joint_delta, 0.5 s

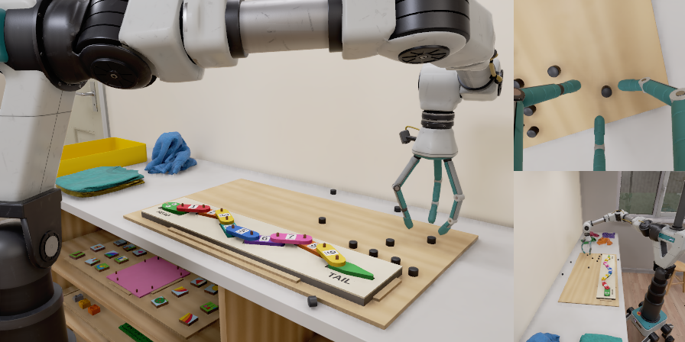R joints 52 98 -69 76 -80 73 -120, 353 -690 53, 0 1 -100, 12 -99 -1, 58, tips 0 -36 200, 31 18 200, -31 18 199. Torso joints 340. Base. Camera -555 -499 409, 95 18 -26, 18 -98 -2

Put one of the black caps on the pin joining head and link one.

R497488500481495492500501t500501500i500500500m500500500 B500500500
